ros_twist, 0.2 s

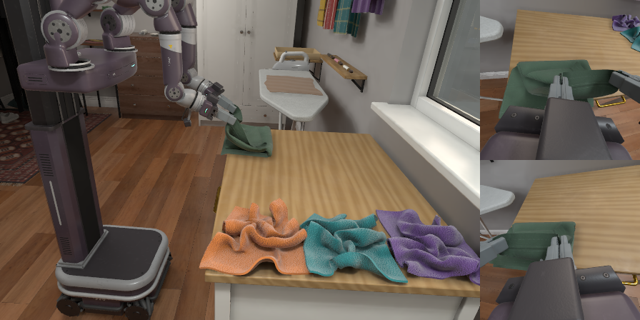R 548 -61 293, 85 22 -48, 25 -97 0, 6. L 540 76 294, 85 -20 -49, -23 -97 0, 4. Base. Camera 658 -1196 680, -6 90 -43, 100 8 3

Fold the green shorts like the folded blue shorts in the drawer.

right_twist: {linear: {x: -0.053, y: 0.001, z: -0.053}, angular: {x: 0.10, y: -0.30, z: 0.04}}
right_gripper: {position: 0.005}
left_twist: {linear: {x: -0.056, y: -0.004, z: -0.053}, angular: {x: -0.11, y: -0.31, z: -0.06}}
left_gripper: {position: 0.002}
cmd_vel: {linear: {x: 0.000, y: 0.000}, angular: {z: 0.00}}
